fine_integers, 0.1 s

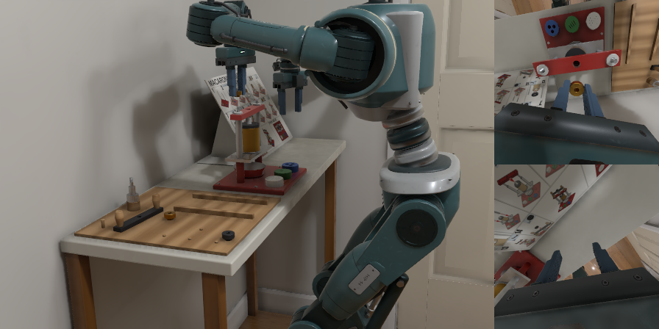R 348 -370 152, 0 0 -100, -48 -88 0, 59. L 411 -74 250, 0 0 -100, 37 93 0, 25. Base. Camera -170 1353 455, 35 -90 -26, -93 -36 -3
34847,-36988,15202,30433,-7780,63,5909,41062,-7382,25006,-5906,-30851,56,2520,0,0,0

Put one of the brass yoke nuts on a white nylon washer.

34824,-36987,15189,30440,-7782,65,5909,39563,-10483,26006,-3467,-31222,56,19,0,16,1
